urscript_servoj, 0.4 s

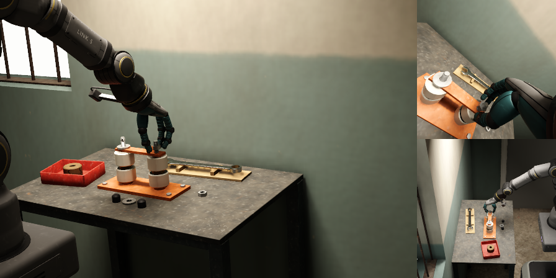R joints 0 10 -7 119 -5 15 8, 502 -43 907, -1 0 -100, 98 -18 -1, 26, tips 12 20 104, 20 59 105, 5 59 105. Torso joints 492. Base. Camera -609 -860 1319, 82 50 -28, 51 -86 -6
servoj([0.0041, 0.1701, -0.1140, 2.0855, -0.0839, 0.2538, 0.1398])
rq_move(173)
set_thumb([0.012, 0.020, 0.104])
set_index([0.020, 0.059, 0.105])
set_middle([0.005, 0.059, 0.105])
set_torso([0.492])
set_base([0.000, 0.000, 0.0000])

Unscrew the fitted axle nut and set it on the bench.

servoj([-0.5908, 0.3154, -0.5613, 1.9506, -0.6351, 0.6487, 1.4613])
set_thumb([0.013, 0.020, 0.104])
set_middle([0.005, 0.058, 0.105])
